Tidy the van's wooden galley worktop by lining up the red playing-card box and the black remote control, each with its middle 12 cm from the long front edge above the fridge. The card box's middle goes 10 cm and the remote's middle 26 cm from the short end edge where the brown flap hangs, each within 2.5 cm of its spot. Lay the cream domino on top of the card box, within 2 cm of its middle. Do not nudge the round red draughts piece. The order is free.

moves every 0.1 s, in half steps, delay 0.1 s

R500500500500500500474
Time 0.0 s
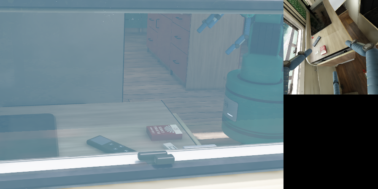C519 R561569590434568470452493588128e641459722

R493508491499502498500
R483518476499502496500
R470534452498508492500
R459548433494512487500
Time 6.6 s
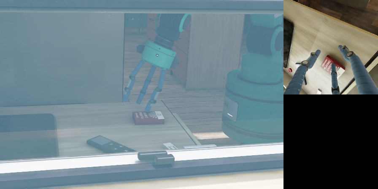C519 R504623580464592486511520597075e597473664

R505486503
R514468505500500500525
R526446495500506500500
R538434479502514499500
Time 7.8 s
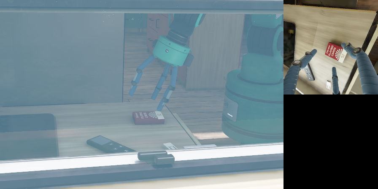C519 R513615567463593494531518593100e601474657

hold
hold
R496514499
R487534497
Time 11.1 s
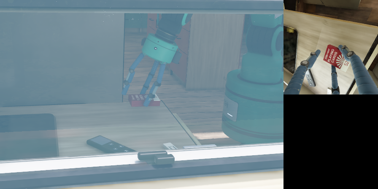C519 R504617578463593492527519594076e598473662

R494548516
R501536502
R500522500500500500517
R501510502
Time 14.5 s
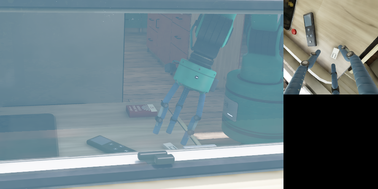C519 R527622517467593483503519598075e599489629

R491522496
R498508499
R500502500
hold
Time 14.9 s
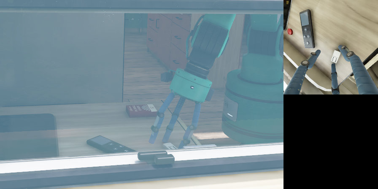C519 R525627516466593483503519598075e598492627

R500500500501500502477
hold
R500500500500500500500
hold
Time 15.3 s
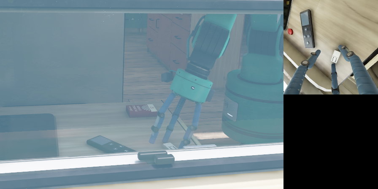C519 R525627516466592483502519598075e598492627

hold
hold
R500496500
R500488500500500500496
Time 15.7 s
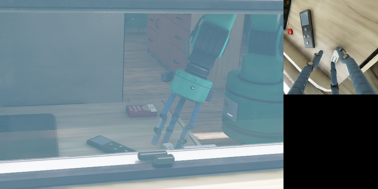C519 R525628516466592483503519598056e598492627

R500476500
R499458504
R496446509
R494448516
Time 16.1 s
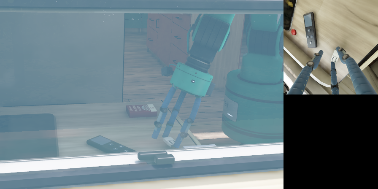C519 R525622517466592483502519598056e598490628

R495462518
R495480514
hold
hold
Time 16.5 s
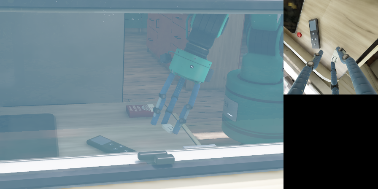C519 R524615520466592483502519598056e599486633

hold
R495498520
R486498545500502500500
R476494577500506500500
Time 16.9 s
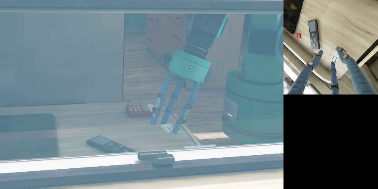C519 R524615522466592483503519598056e599485634

R468492594500510500500
R465494607500514500500
R464494612502516499500
R464496612502516499500
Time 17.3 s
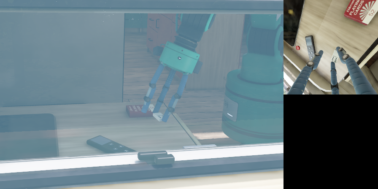C519 R517614542465592485510520597056e599479644

R464496610502516499500
R464498612502516499500
R464504612502516501500
R467512605502512501500
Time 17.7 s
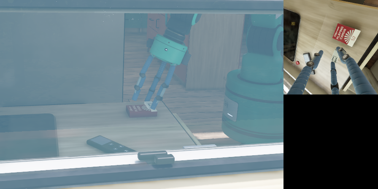C519 R510614564464593488520520596056e600474656

R472522593502508501500
R480532564
R489536534502502499500
R495530512
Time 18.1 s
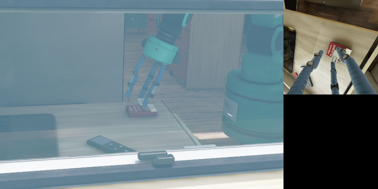C519 R505620581463592491525519595056e598472664

R499522504
R500510500
hold
hold
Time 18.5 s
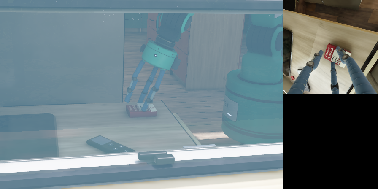C519 R504623582463593491525519595056e597473663

hold
R501500502500500500513
hold
hold
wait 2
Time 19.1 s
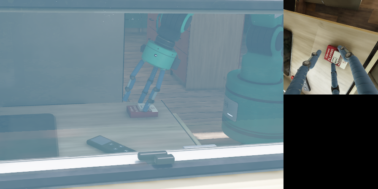C519 R504623582463593491525519595069e597473663

hold
R504490501
R513470503
R521442500501502502534
R529416492500504500500
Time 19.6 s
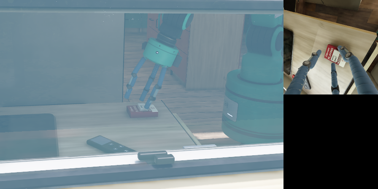C519 R506619582463593491525519595069e599472664

R527410470500506500500
R517416443500510500500
R503440414501512502500
R490462397501514502500
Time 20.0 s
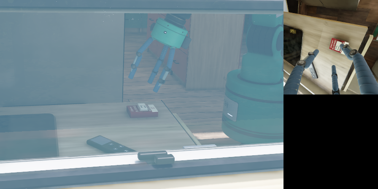C519 R510602574462592493530519593099e605468667

R482482391499516502500
R477494388499518502500
R475500389499520502500
R473504387499518502500
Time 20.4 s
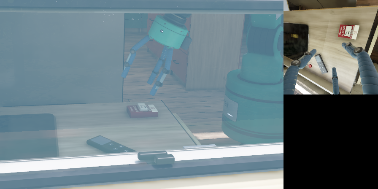C519 R507598552460592498541520589103e600474653

R470510390499518502500
R470510390499518504500
R466518393499516504500
R461530397497514505500
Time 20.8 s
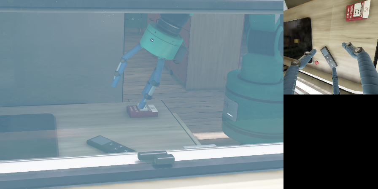C519 R501600529459591505553520583103e593488633

R459544414497512503500
R458558437499510502500
R461560465499506502500
R470550490
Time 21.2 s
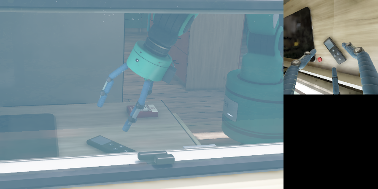C519 R493610513459591508560520578103e585506615

R484530500497502503500
R493514504
hold
R501498502500498500500
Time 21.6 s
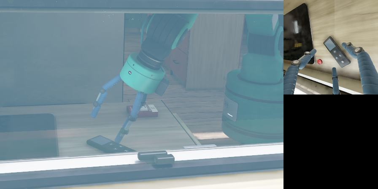C519 R490615513458590508561522577103e582511613

hold
hold
R490518503
R480538503
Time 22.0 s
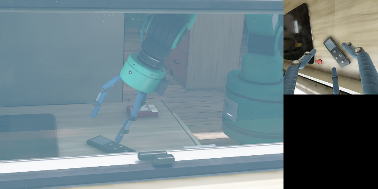C519 R489616513458590508560522577103e582511613

R474552505
R478544504
R485532504
R488524503
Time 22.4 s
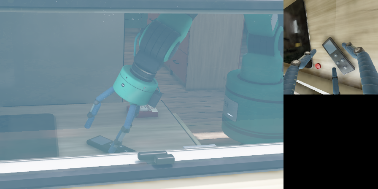C519 R485625514458590508560521577103e579515611

R494508502
R498500501
R500500500500500500460
R500498500500500500460
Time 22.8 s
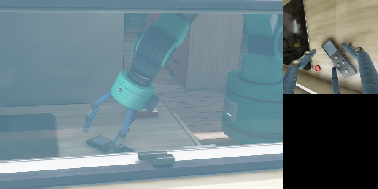C519 R484627514458590508560521577103e578517611

R500498500500500500460
hold
R500500500500500500473
hold
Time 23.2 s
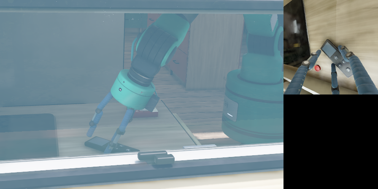C519 R484627514458590508560521577070e578517611

R500500500
R500490500
R501478502
R499456504
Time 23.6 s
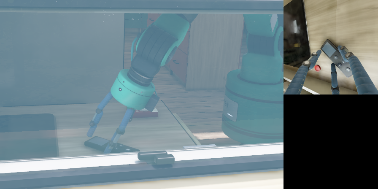C519 R484626514458590508560521577070e578517611

R498444507
R495446514
R495460518
R496478516
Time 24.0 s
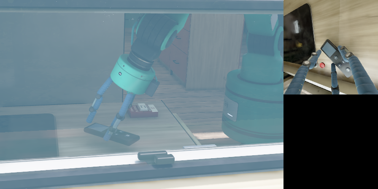C519 R483616516458590508560522577070e579512614

hold
hold
hold
R495498518500498500500
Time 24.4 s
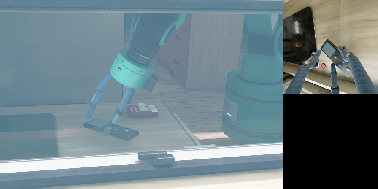C519 R483615517458590508560521577070e579510615

R486498541500492500500
R477496569498482501500
R473492582498472501500
R472496587499466498500
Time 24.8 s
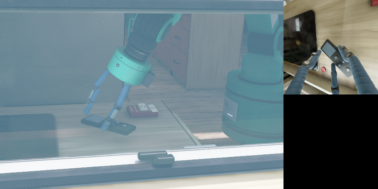C519 R479614529456590502550522583070e579501625

R472496580501464498500
R475498573502464499500
R479498572500462500500
R479500572500462500500
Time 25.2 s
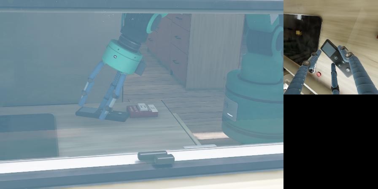C519 R474614543457590493530522593070e579493636

R475500573500464500500
R474508578502464499500
R474516584502464499500
R475526582500470500500
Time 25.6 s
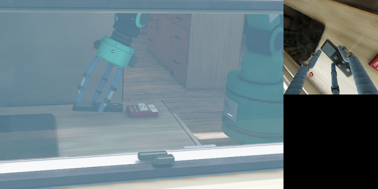C519 R469615559461590482504522598070e578486648

R477538569500478500500
R485544544502488499500
R493540521
R499530504
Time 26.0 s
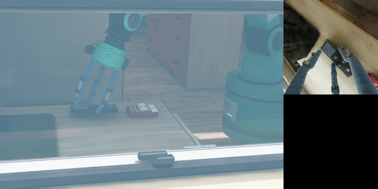C519 R465623571464590476491522597070e574485656

R501522502500500500517
R500510500
hold
hold
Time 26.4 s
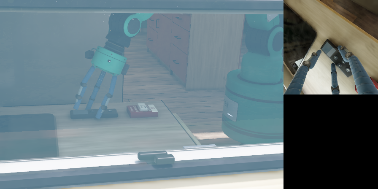C519 R465627571464590477491522597072e572487655

hold
hold
R500500500
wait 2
R507482504
R515462510500500500540
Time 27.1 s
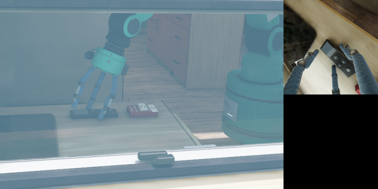C519 R465627571464590477491522597087e572487655

R528436517500500500540
R536422525500500500540
R544412531500500500540
R549414536
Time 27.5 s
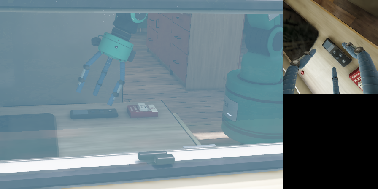C519 R471614575464590476491522597117e579480660

R548426537
R545436535
R535454528
R524470518
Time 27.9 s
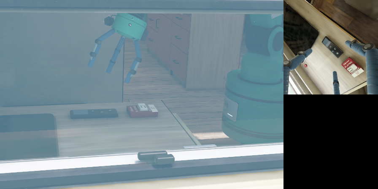C519 R481599582463590476491522597127e592470670

R511486509
hold
hold
R499500498
